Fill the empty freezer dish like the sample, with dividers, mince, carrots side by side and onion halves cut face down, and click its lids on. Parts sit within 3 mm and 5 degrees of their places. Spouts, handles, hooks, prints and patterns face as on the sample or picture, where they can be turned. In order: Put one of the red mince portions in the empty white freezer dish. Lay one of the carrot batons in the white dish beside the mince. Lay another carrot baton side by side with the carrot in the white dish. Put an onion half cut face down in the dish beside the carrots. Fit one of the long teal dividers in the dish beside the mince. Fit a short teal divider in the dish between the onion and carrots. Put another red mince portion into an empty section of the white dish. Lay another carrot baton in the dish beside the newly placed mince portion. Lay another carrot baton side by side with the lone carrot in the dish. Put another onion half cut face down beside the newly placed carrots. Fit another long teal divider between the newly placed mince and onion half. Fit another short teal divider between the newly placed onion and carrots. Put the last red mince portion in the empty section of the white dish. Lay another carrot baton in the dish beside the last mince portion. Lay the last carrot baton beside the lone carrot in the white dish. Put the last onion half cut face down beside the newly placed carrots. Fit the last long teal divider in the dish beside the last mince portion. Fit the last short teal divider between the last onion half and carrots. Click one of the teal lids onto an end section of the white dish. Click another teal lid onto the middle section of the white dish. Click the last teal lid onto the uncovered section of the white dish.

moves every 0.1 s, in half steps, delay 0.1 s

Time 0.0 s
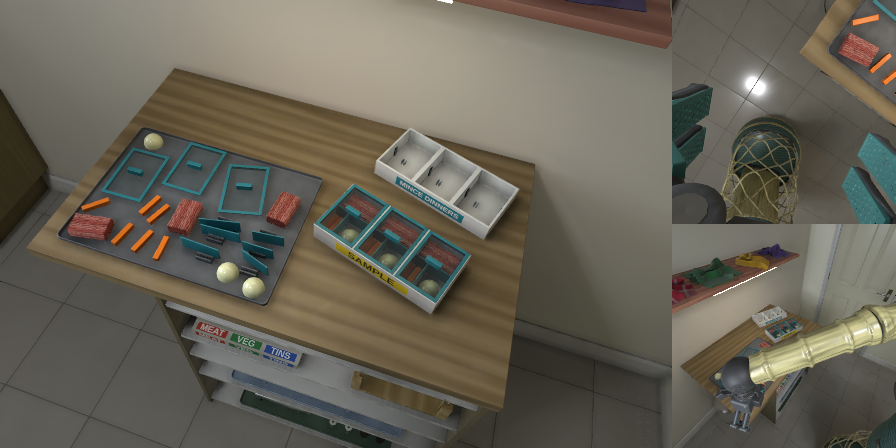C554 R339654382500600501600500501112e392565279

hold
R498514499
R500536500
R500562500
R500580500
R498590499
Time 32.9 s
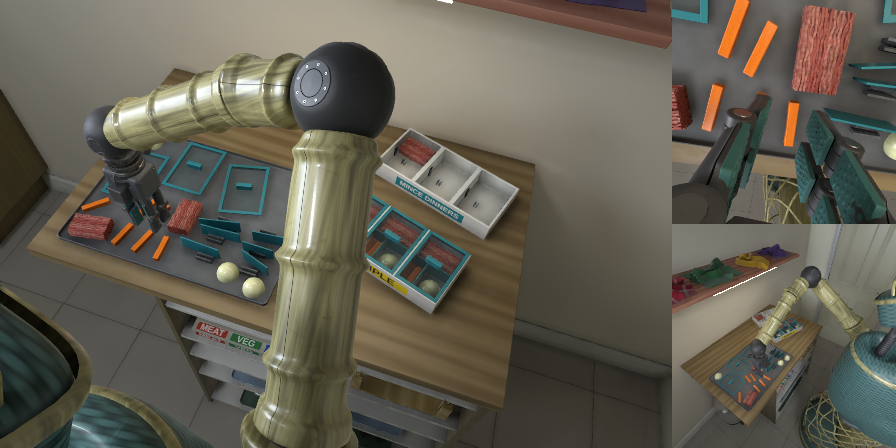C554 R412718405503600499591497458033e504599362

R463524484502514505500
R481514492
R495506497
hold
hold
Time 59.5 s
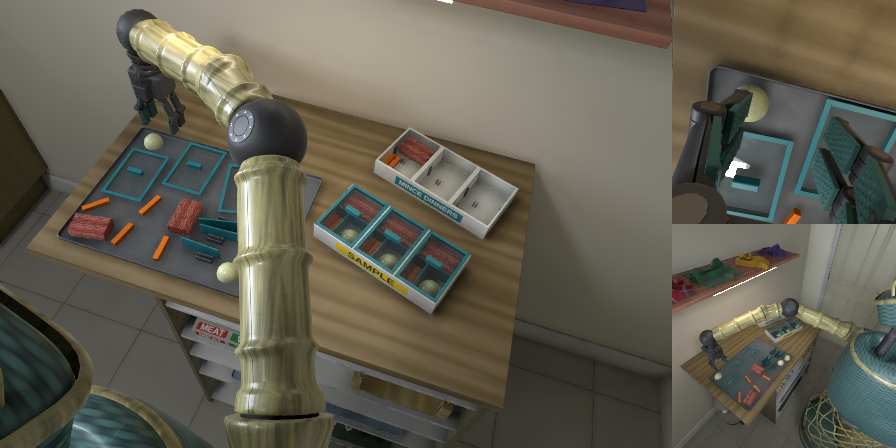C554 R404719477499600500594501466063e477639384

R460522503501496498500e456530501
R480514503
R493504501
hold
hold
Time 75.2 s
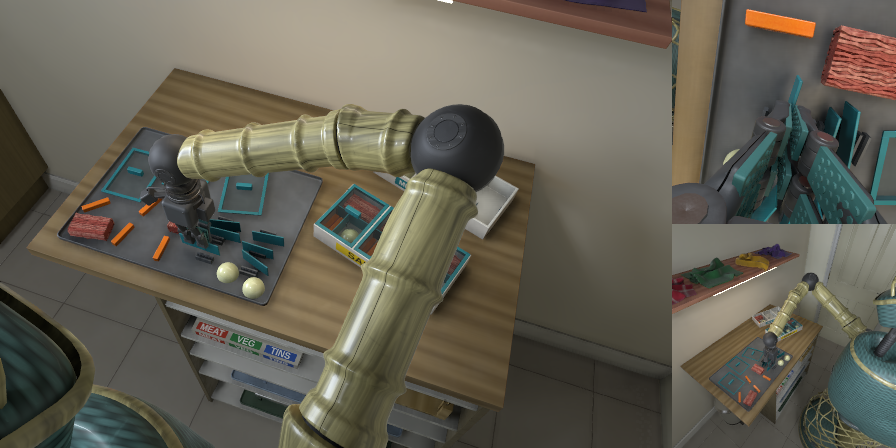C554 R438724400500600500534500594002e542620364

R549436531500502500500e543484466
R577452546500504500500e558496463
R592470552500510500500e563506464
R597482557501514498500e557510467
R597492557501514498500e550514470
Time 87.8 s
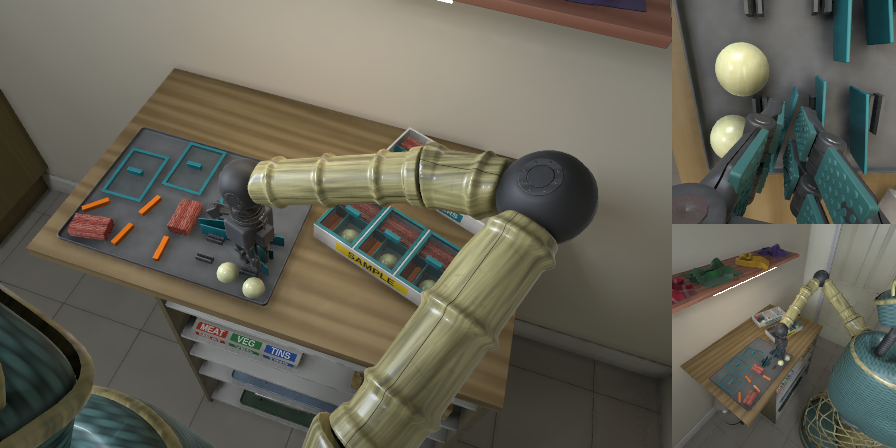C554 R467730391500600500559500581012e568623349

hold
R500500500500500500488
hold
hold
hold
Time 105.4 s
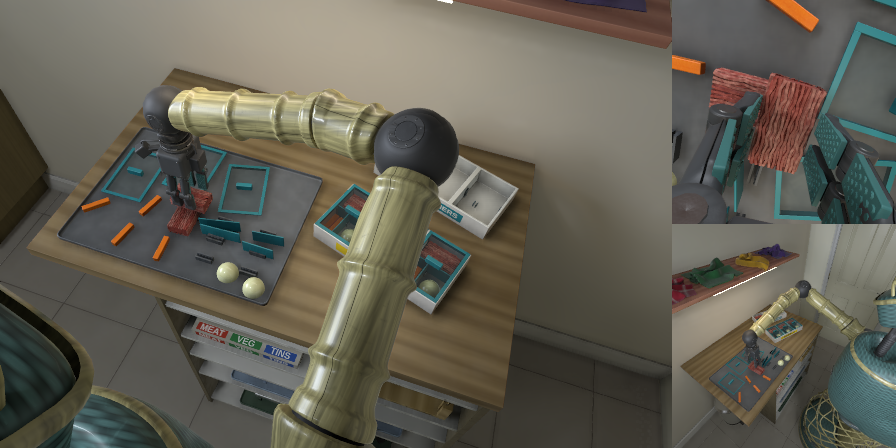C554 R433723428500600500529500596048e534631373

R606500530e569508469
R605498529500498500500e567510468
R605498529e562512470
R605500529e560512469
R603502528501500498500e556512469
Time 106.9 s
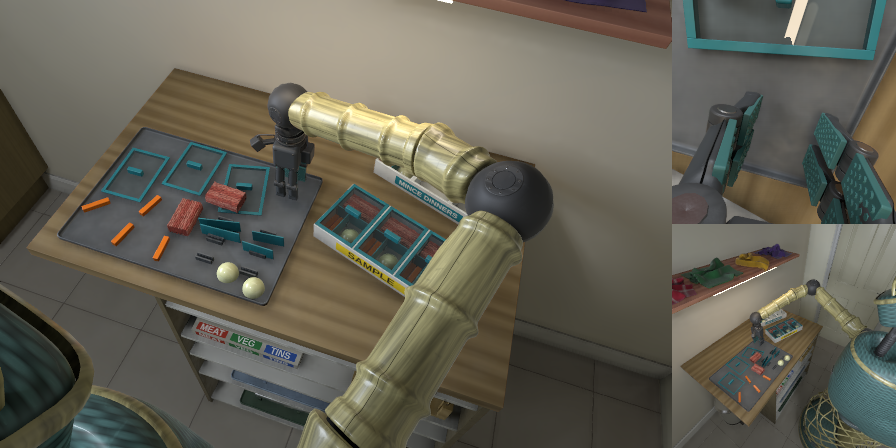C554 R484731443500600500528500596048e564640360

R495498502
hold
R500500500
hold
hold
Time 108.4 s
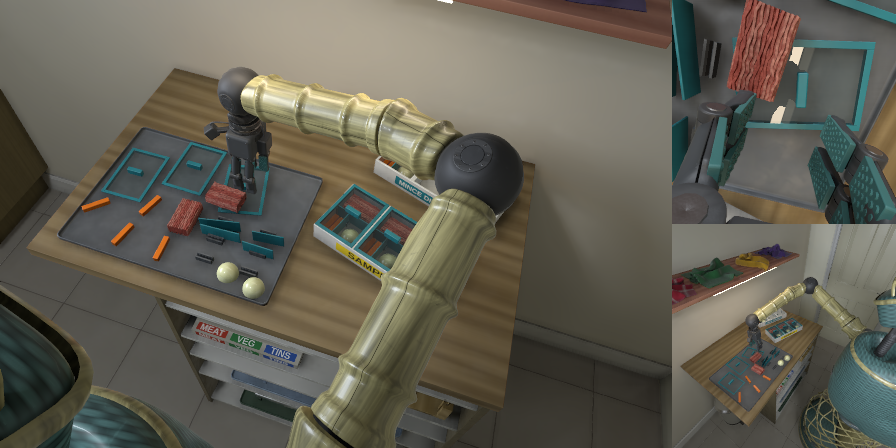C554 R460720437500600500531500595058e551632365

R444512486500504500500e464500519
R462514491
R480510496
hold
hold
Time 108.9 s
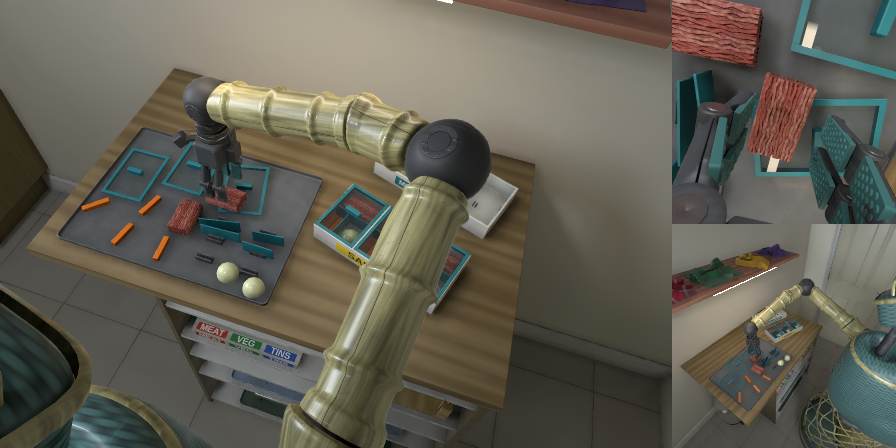C554 R447723434501600500534499594058e542632370

R500498500
hold
hold
R502512496500500500497
R504526493
R503532495
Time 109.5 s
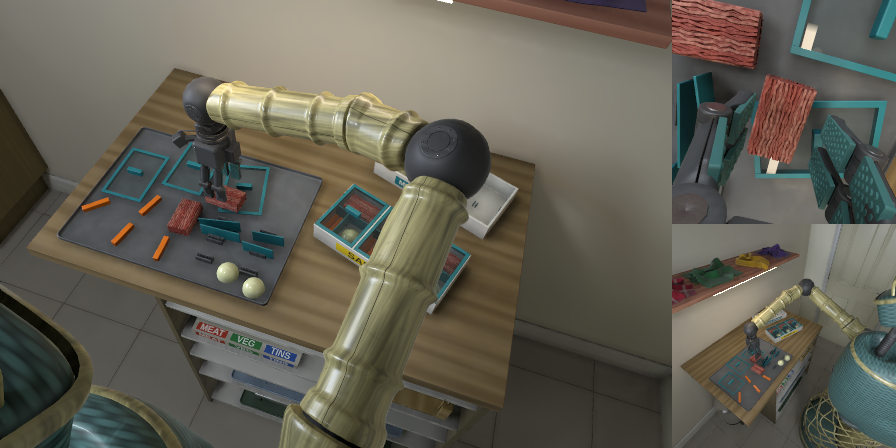C554 R447723434500600500534499594055e542632370

R501526498
R499518497
R499510497
R497504496e504510502
R497502494e504508500
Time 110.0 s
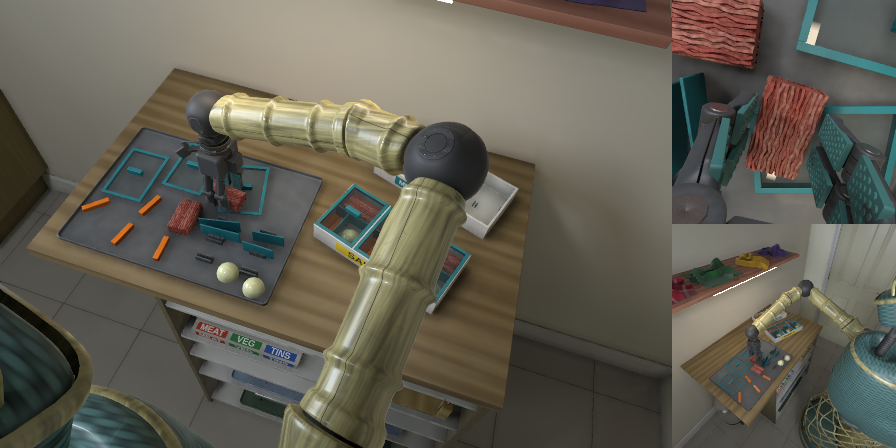C554 R447730433500600500534499594055e542634371

R498504495
R499506497
R498512499
R500516500
R500514500
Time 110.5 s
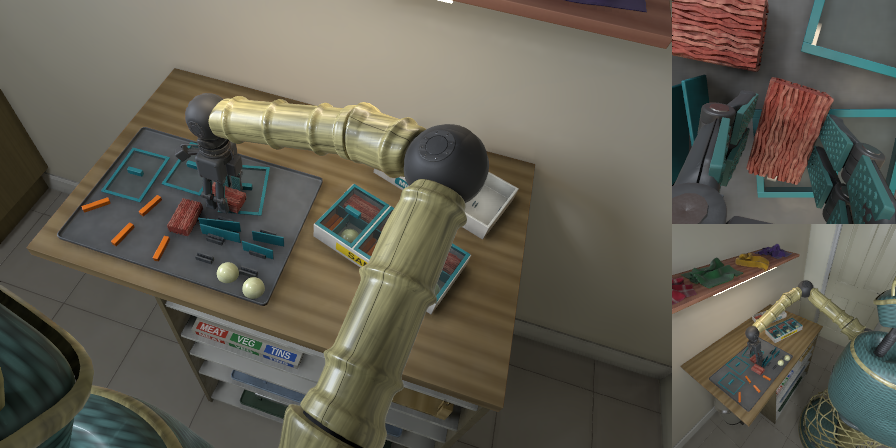C554 R447731432500600501534499594055e542635371

R500508500
R500504500
hold
hold
hold
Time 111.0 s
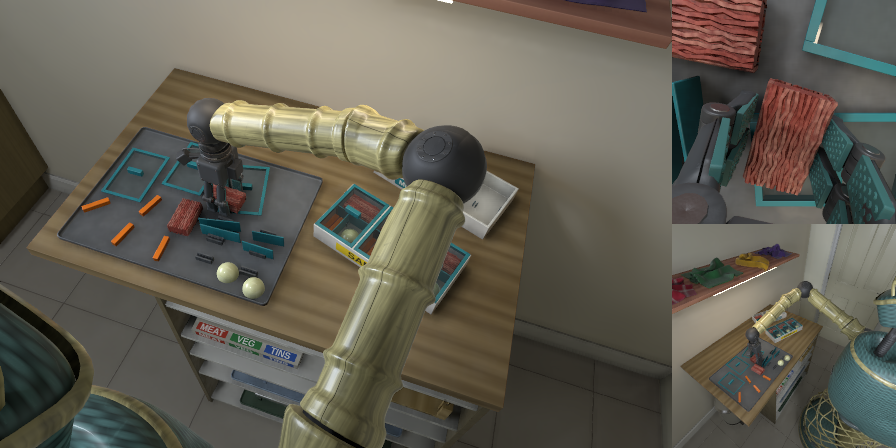C554 R447734432500600500534500594055e542636372

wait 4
R500498500500500500491
R500500500
hold
hold
hold
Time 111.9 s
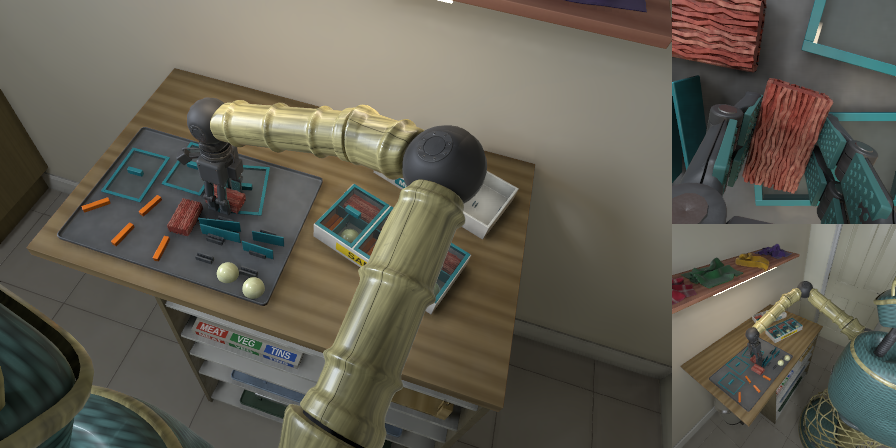C554 R447733432500600500534500594047e542636372

hold
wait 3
R498480499
R504460500
R528450506500502500500e527484480
R559458514e543494475
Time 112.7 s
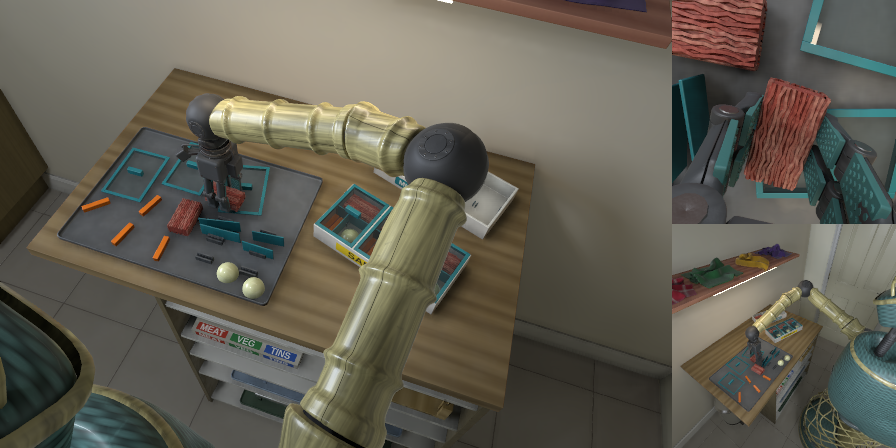C554 R447730433500600500534499594046e542634371

R583474522499504502500e555500470
R592490527e555504470
R597498527500504500500e555510470
R595502526e552514471
R590508523e546514475
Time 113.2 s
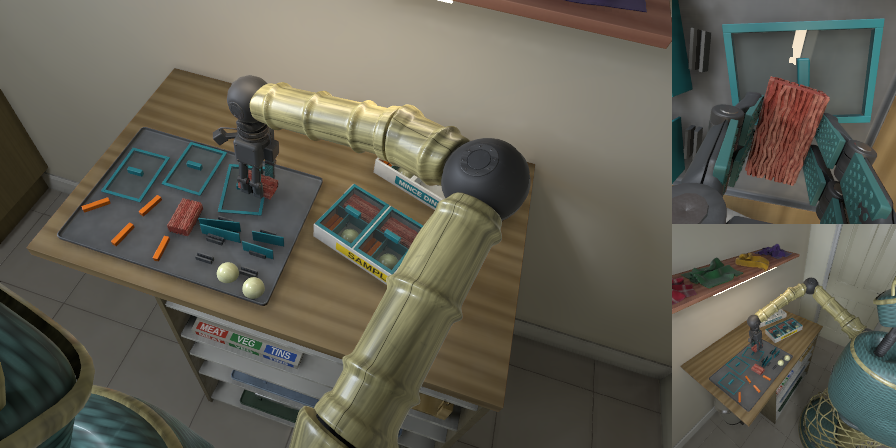C554 R469724438499600500537500593046e556634363

R578518520e539516478
R546530511e521516491
R516536504e505518503
R500524500
hold
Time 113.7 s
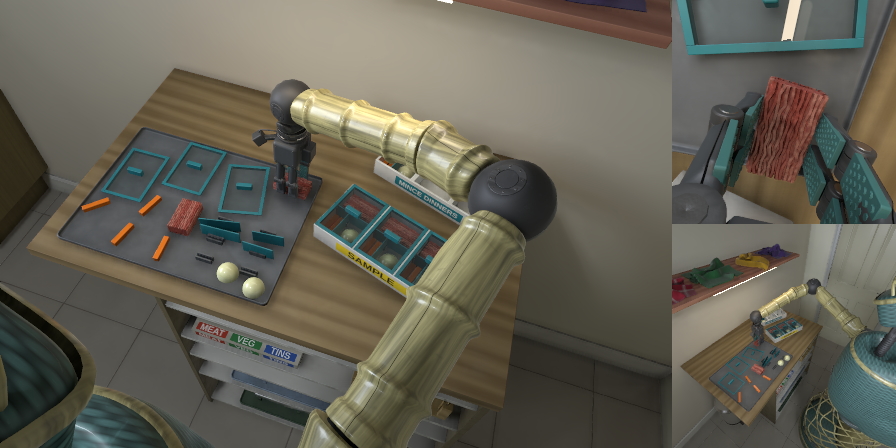C554 R485730443499600500538500593046e564639359

hold
hold
hold
R497502501
R497504501500500500508
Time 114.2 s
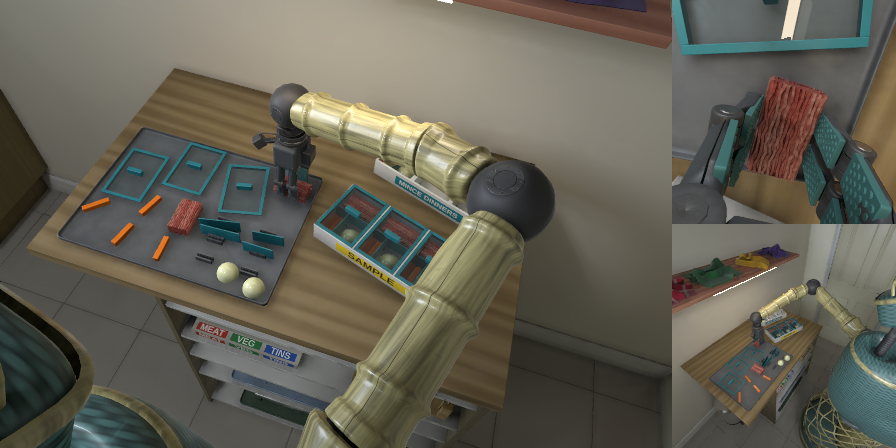C554 R485731442500600500538500593046e564640360

R498506499
R501506498
R501510498
R500514500
R500514500
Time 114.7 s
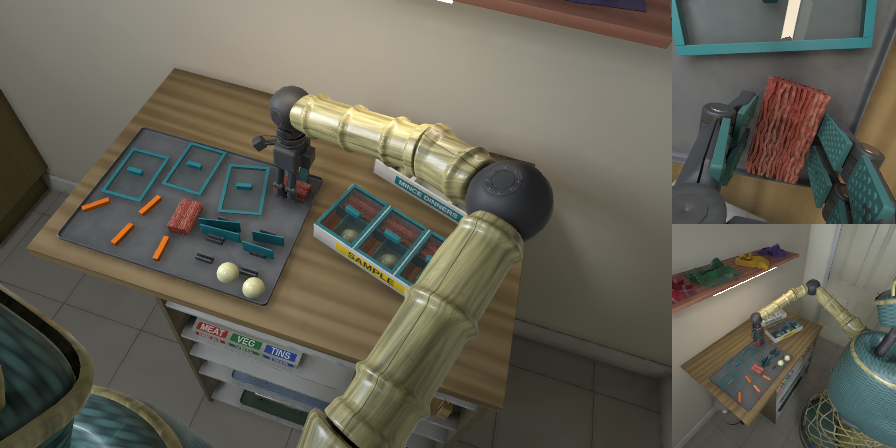C554 R485733442500600500538500593054e564640360

R500510500
R500506500
hold
hold
hold
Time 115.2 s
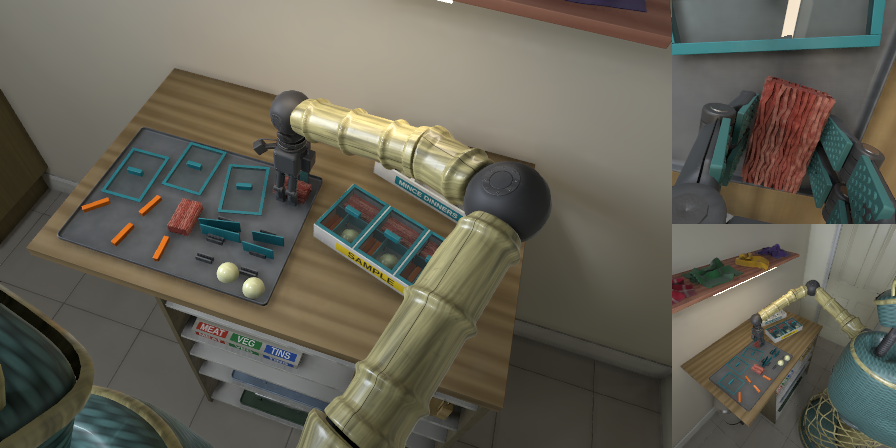C554 R485736443500600500538500593054e564641361

R498498499500502500491
hold
hold
hold
hold
R500502500
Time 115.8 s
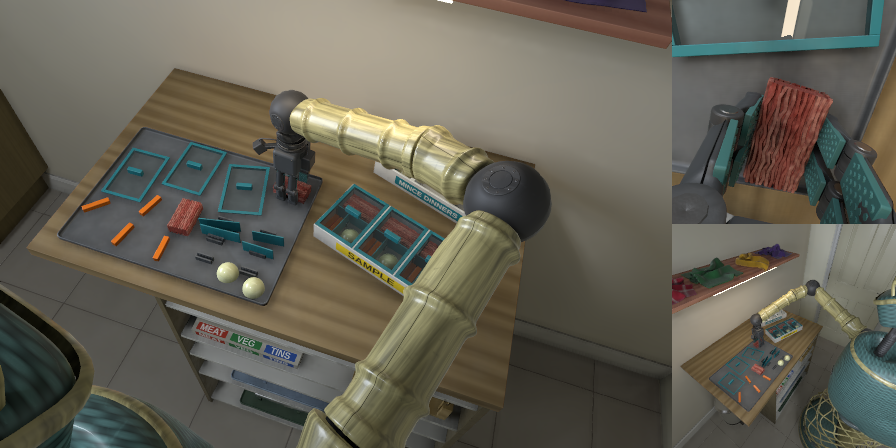C554 R485736443500600500538500592046e564641361

hold
hold
R500482500
R503460504e504488493
R520448518500504500500e505486491
R541452534500510500500e507490490
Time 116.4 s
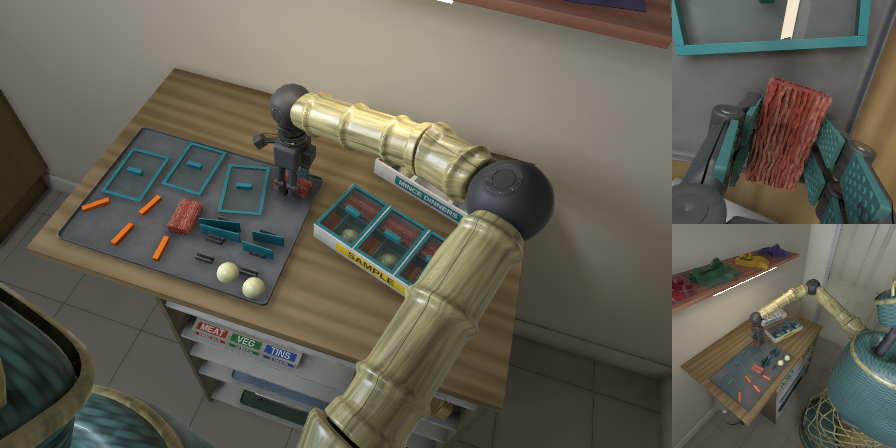C554 R485731443500600500539500592046e564640360

R559470550500512500500e507500495
R571488559500512500500e506514501
R577498564501512498500
R577498564501512498500
R577498564501512498500
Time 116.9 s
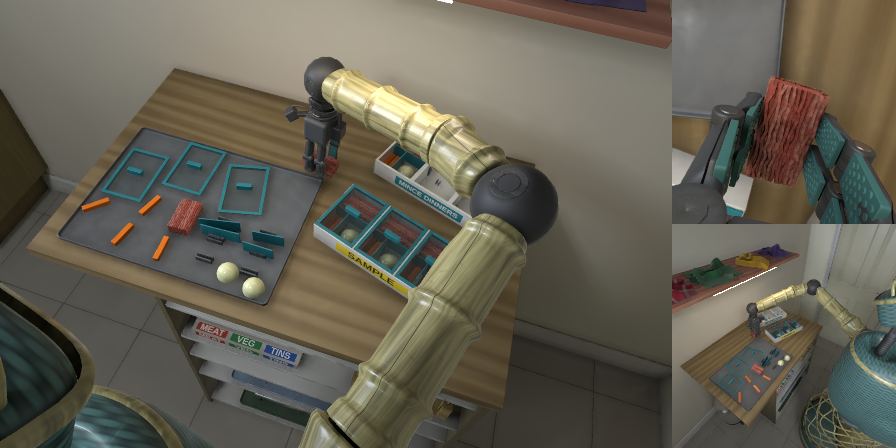C554 R503726458500600500549500587046e566641359

R576498562503512499500e496522512
R576500562503512499500e494528515
R576502562500512500500
R565512556500512500500
R551526544501512498500
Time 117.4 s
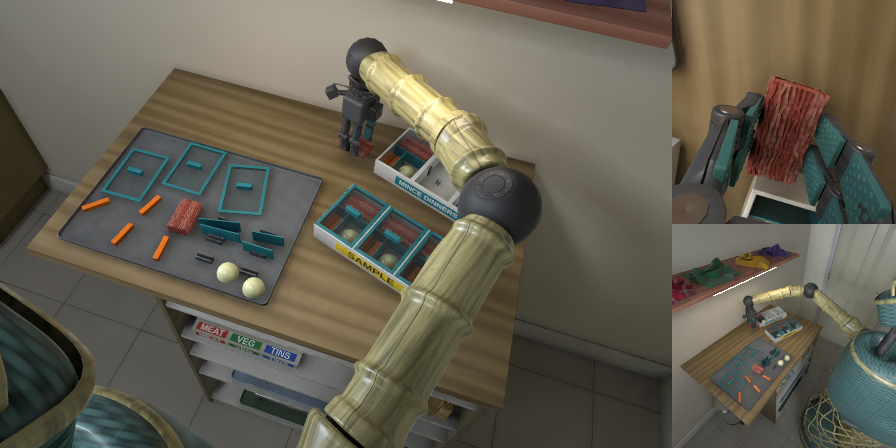C554 R524726475499600499558501581046e563647363

R528534524
R510536507
R499522502
R498510499503500499509
R496506498
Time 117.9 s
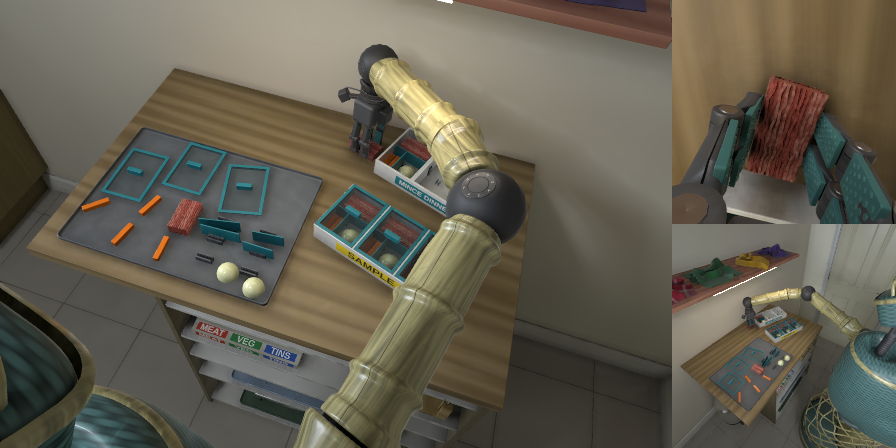C554 R529733479500600500562500579046e560652366

R498506499
R498508499e504512502
R498510499
R500510500
R500506500
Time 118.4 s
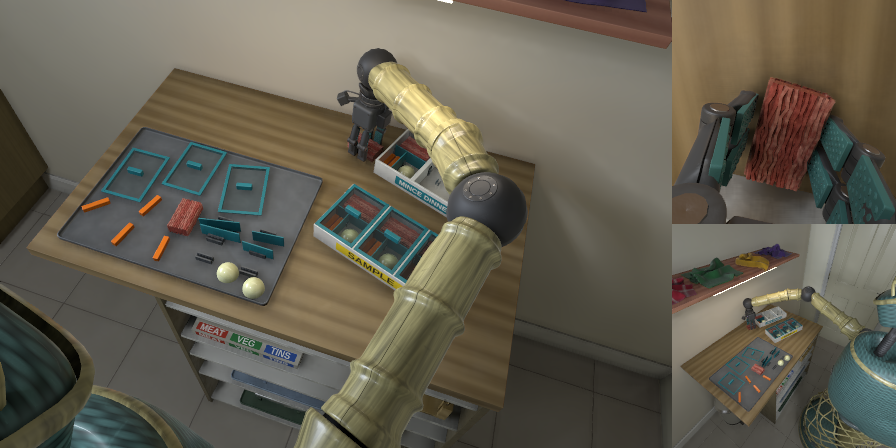C554 R529736479500600500562500579055e561654366

R498504499
hold
hold
R500498500
R500498500500500500491
hold
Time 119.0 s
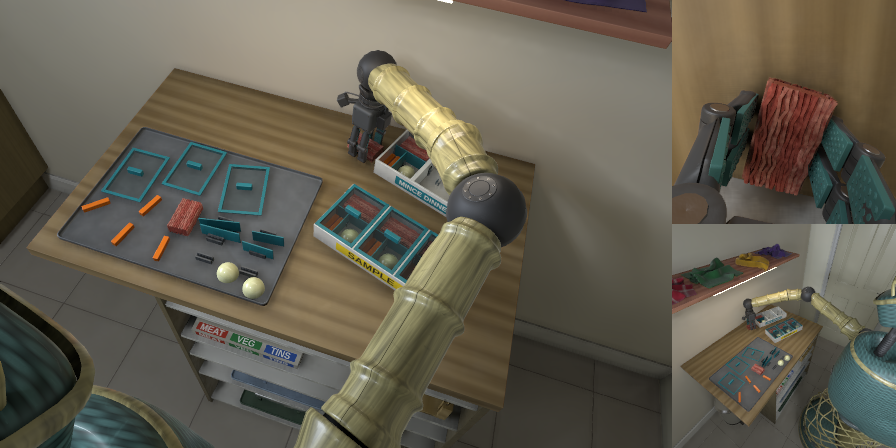C554 R529737479500600500562500579055e561654366

hold
hold
hold
R498500499
hold
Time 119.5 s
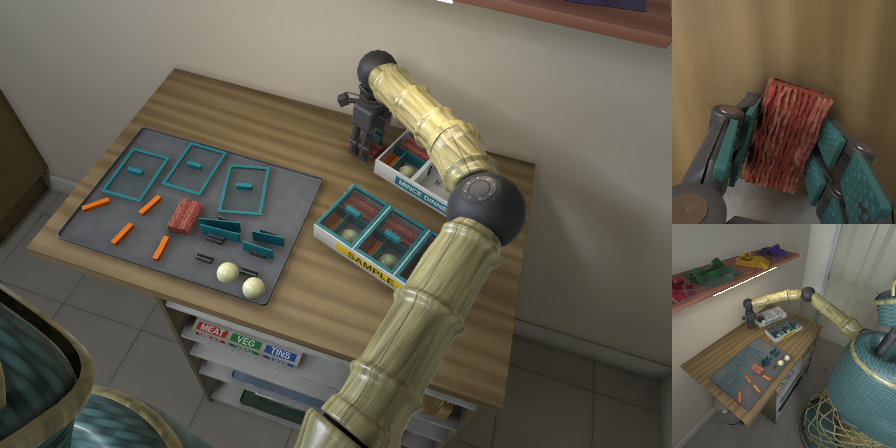C554 R529737479500600500562500579046e561654366

hold
R500472500
R504442500
R516418495501500498500
R533416486502500496500e521462473
R563436472504500497500e546472457
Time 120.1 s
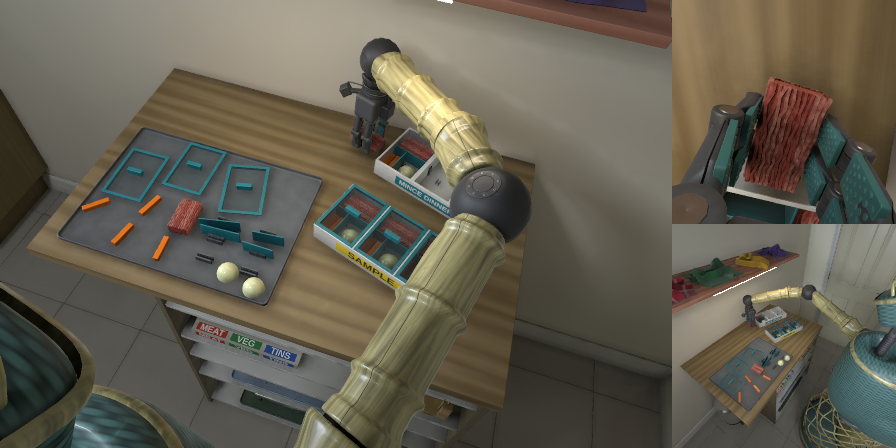C554 R531727479500600500562499579046e562648364

R588466459504500497500e562482445
R601488452504500497500e566490440
R601496452504500497500e565496439
R601498452504500497500e563500438
R599496451502500496500e557502440
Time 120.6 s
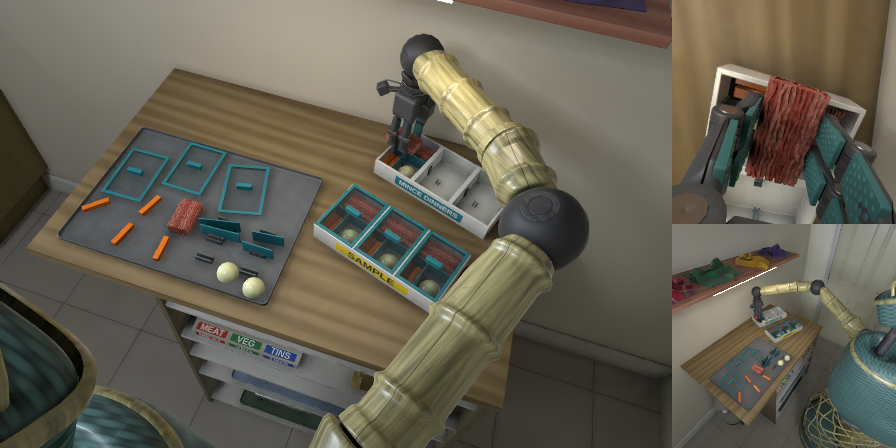C554 R554718469503600504561495579046e577644350

R596498452501500498500
R585502460
R564504471
R543508480
R521524491e512518491
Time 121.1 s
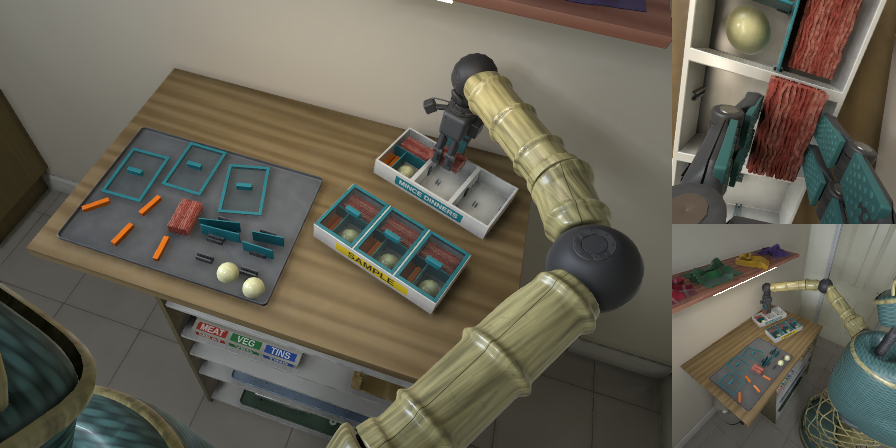C554 R577719458504600506561493579046e590645337

R508540498
R502546501
R499542502
R499528502
R499516502
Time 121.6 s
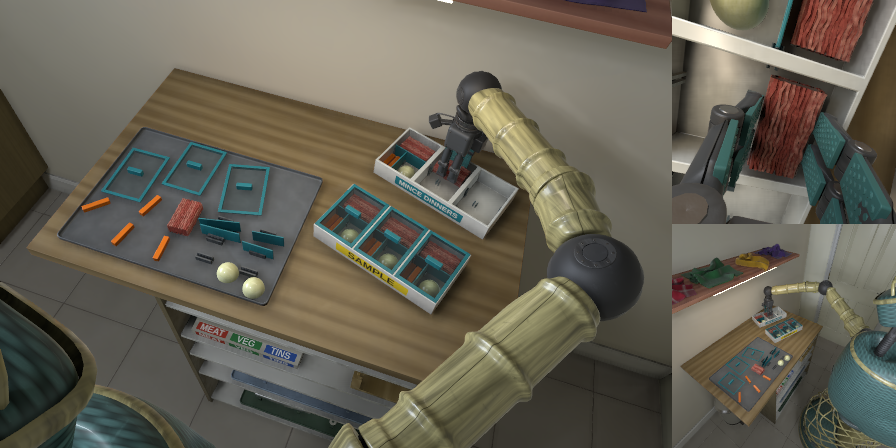C554 R581729457504600505561493579046e591649336

hold
R496504500
hold
hold
R498502499500500500508
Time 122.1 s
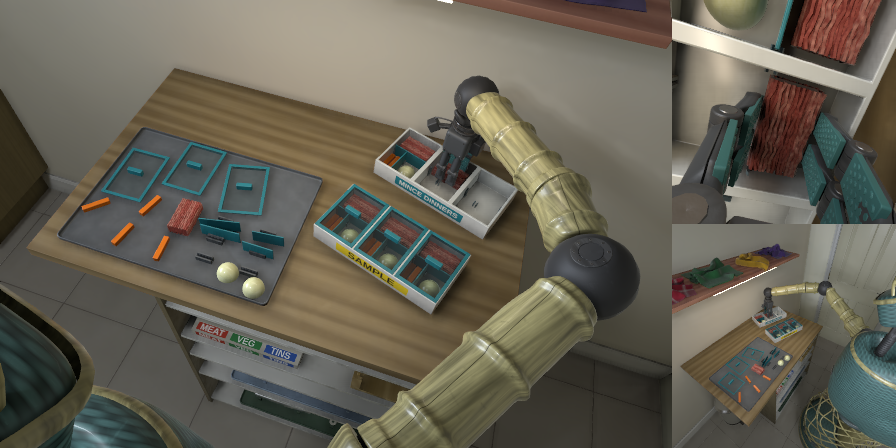C554 R581731457504600505561493579047e591650337

R497500496502500496500
R496498498513500489500
R496492498523500483500e522486464
R497488496528500479500e524486460
R497488496528500479500
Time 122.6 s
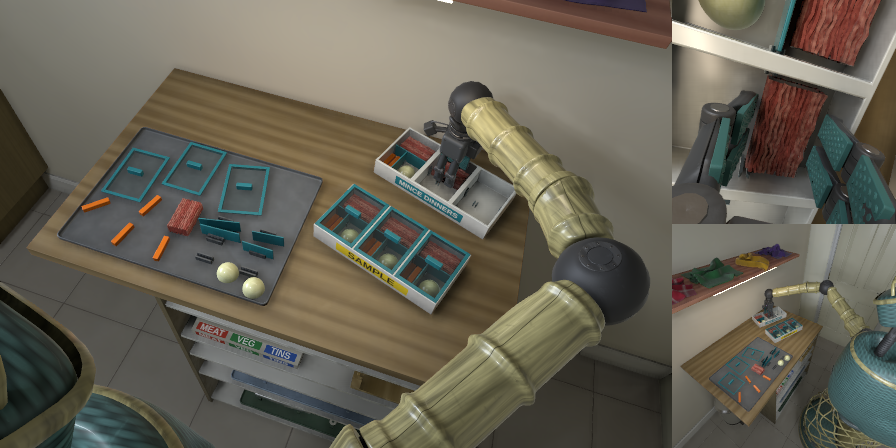C554 R580731457511598514561482578055e593648333

R500492500527500480500
R501492503523500483500
R503494504515500490500
R502498505505500496500
R502500505
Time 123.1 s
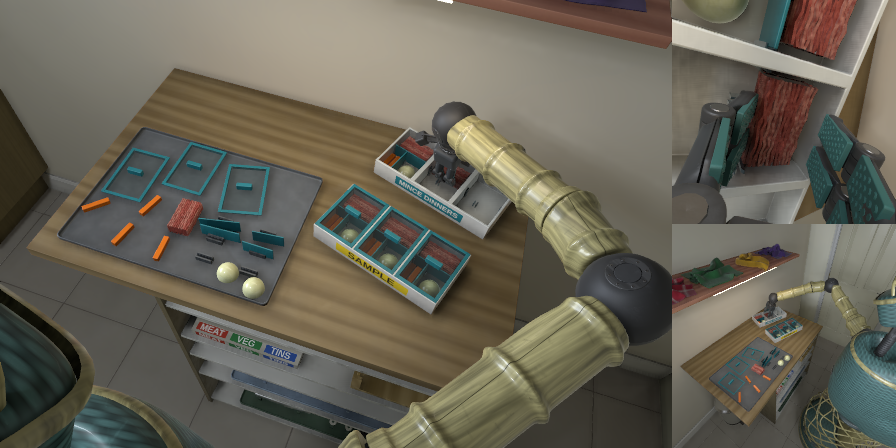C554 R580729457526590535556457571055e597644326

R500500504
hold
R500498500
hold
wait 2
R500500500
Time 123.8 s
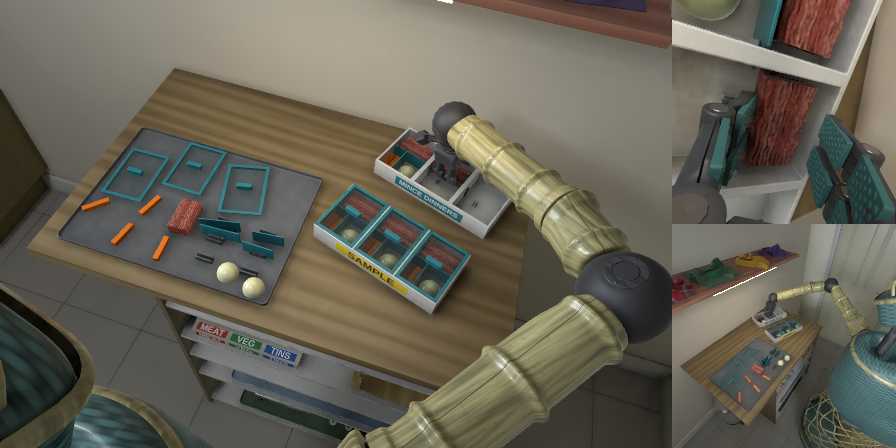C554 R581729458527590534555456571055e597644327

R501500503
hold
hold
hold
R497478496
R494456494
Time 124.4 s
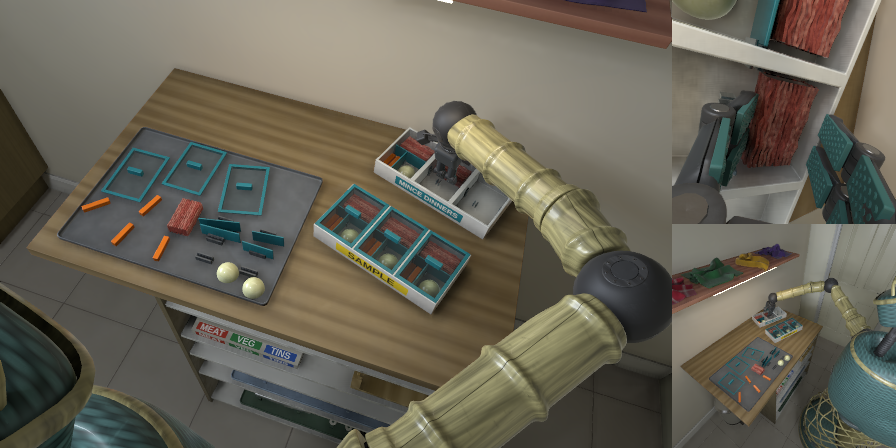C554 R581729458527590534555456571055e596645327

R476444489e500478487
R452444483e499480488
R426460473497504501500e493476496
R406478467497508501479e485470508
R395490463496514503500e479474518
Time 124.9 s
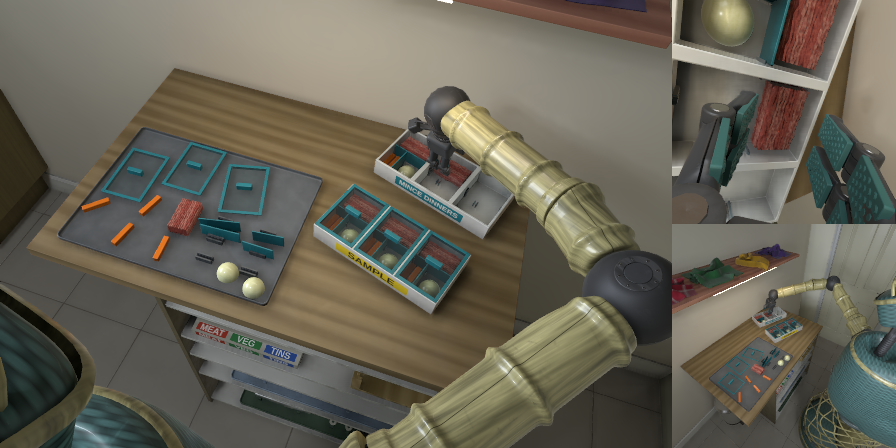C554 R572717454527590534556457570055e596639325

R393494463493518505500e475476525
R394498461492522507500e469476531
R395500463492522507500e466476534
R395500463492522507500e465480536
R393498463493522508500e464482537
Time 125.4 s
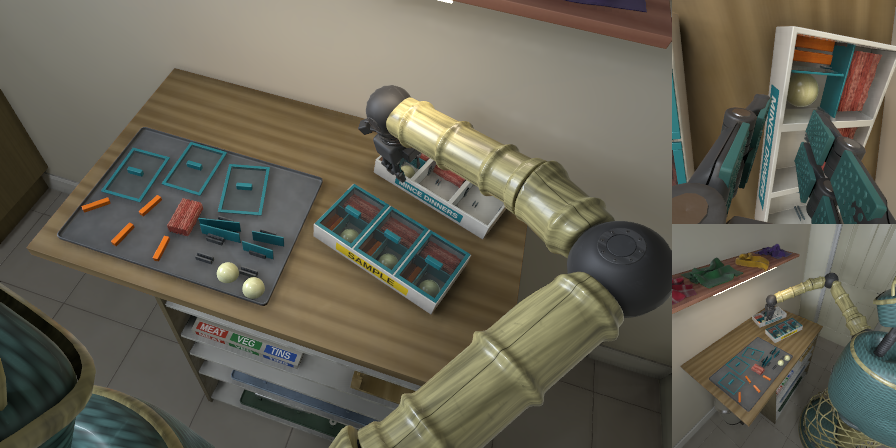C554 R544715444528593525569462562034e589632331

R391500462493522508500e462480536
R393500463493522508500e458482539
R392500464493522508500e458484539
R393500463493522508500e457484538
R393502463495522509500e457488538
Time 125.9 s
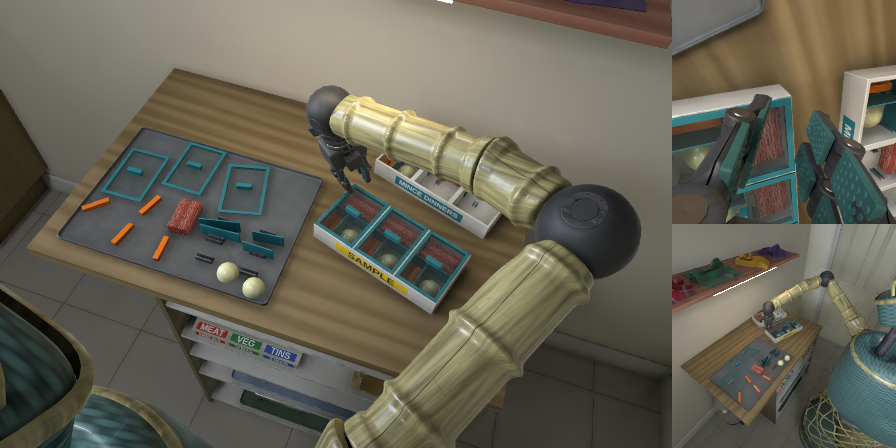C554 R516715434526595515582470548034e578627341

R393500463495522509500e455488537
R393500463495522509500e453488536
R393500463497522510500e454488534
R393500463497522510500e451490535
R395500463497522510500e449492536
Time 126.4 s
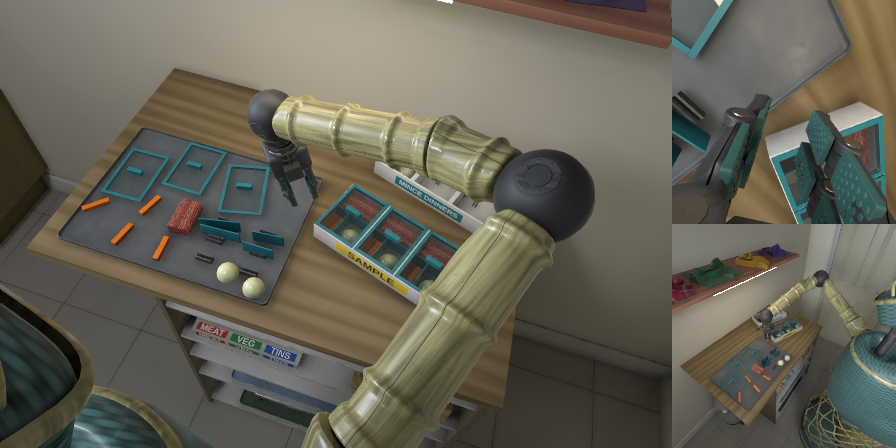C554 R487715424521597508593478531034e566623350

R393502463497522510500e447492535
R393502463497522510500e445492534
R395500463497522510500e446492532
R395500463497522510500e444492531
R395500463499522511500e443496530
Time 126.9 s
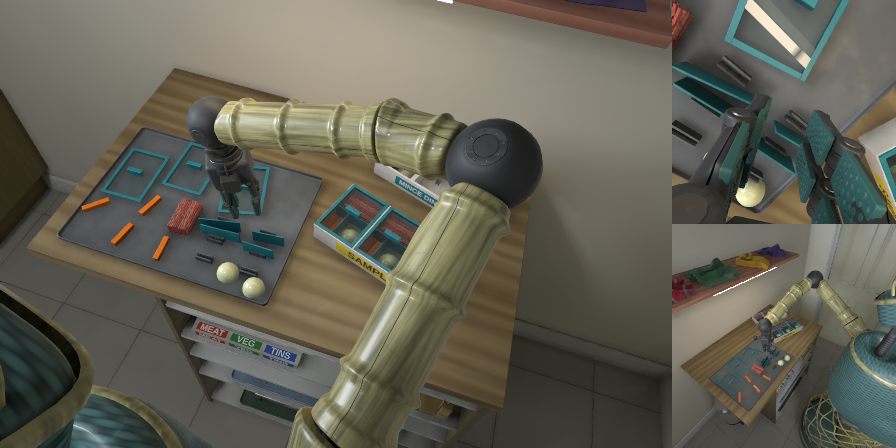C554 R459715414514599502598486511034e551620359

R393502463500522509500e439494528
R395506463500522509500e435494528
R396512464501520510500e436496527
R408518468501520510500e444502524
R419522472501522510500e450504521
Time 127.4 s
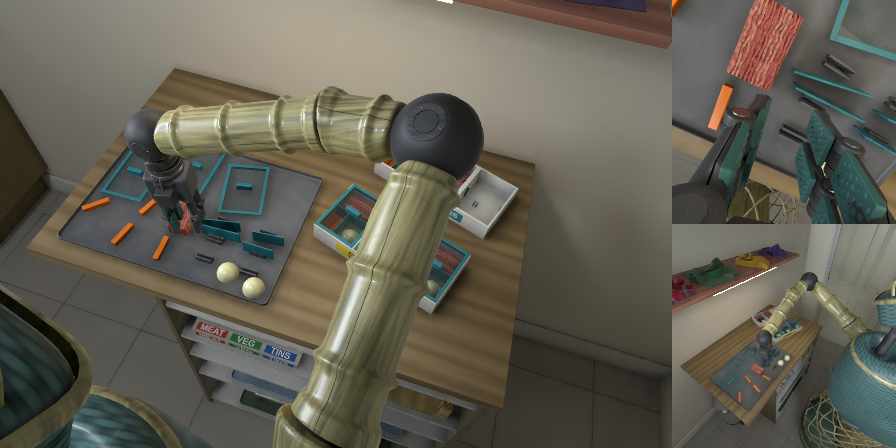C554 R431717404506600500599494491034e533618367

R440522481500518509500e461506518
R459522487501510507500e475508513
R481514494
R495506497
R500500500500500500500
